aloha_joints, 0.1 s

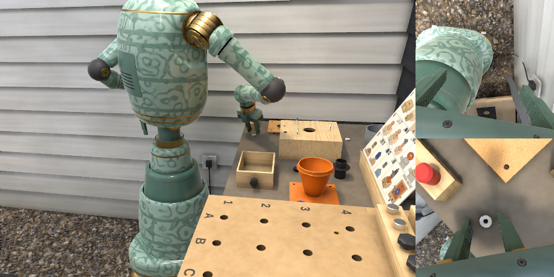R joints 46 34 -89 105 46 -80 -89, 385 -107 751, 33 10 -94, 25 -97 -2, 38. L joints -57 -10 16 129 39 -77 113, 45 266 728, 6 -10 -99, 91 40 1, 110. Torso joints 364. Base. Camera -647 -1344 1395, 49 78 -39, 84 -54 -4
[-0.987, -0.171, 0.272, 2.247, 0.686, -1.352, 1.969, 1.00, 0.798, 0.592, -1.546, 1.837, 0.797, -1.391, -1.550, 0.35, 0.364, 0.000, 0.000, 0.000]

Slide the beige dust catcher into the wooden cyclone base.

[-0.987, -0.171, 0.272, 2.247, 0.686, -1.352, 1.969, 1.00, 0.791, 0.586, -1.550, 1.818, 0.783, -1.371, -1.556, 0.35, 0.364, 0.000, 0.000, 0.000]
